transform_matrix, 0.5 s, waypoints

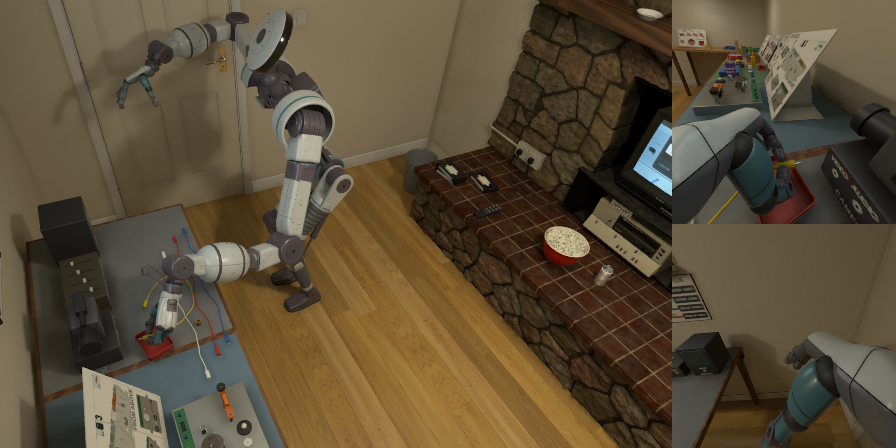R 600 -410 1108, 14 56 -82, 96 -27 -1, 119, tips 21 -14 152, 30 130 154, 6 130 154. L 807 626 833, 57 0 -82, 0 -100 0, 0, tips 25 -41 133, 28 -68 136, 9 -56 79. Base. Camera 754 1659 2218, -37 -63 -68, -89 45 7
right matrix: 0.225 0.964 0.145 0.600 0.785 -0.267 0.559 -0.410 0.577 -0.012 -0.817 1.108; gripper: 0.119; thumb: 0.021 -0.014 0.152; index: 0.030 0.130 0.154; middle: 0.006 0.130 0.154
left matrix: 0.818 0.001 0.575 0.807 0.001 -1.000 -0.001 0.626 0.575 0.001 -0.818 0.833; gripper: 0.000; thumb: 0.025 -0.041 0.133; index: 0.028 -0.068 0.136; middle: 0.009 -0.056 0.079
base: 0.000 0.000 0.000

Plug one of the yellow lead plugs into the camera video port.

right matrix: 0.224 0.964 0.145 0.600 0.785 -0.267 0.559 -0.409 0.577 -0.012 -0.817 1.108; middle: 0.006 0.130 0.155
left matrix: 0.824 0.027 0.566 0.816 0.022 -1.000 0.015 0.620 0.567 0.000 -0.824 0.828; gripper: 0.001; thumb: 0.026 -0.045 0.132; index: 0.028 -0.064 0.134; middle: 0.009 -0.055 0.082
